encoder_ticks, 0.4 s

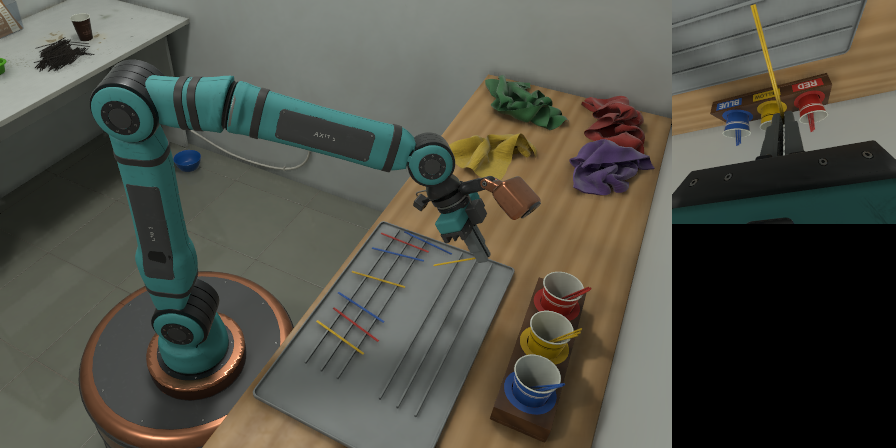R joints -46 -4 108 -19 44 32, 567 443 170, 54 23 -81, -39 92 0, 5. Camera 1030 -277 977, -59 46 -67, 61 79 0
1530,2002,3271,1831,2549,2415,5

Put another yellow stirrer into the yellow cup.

1541,2030,3264,1474,2406,2753,7
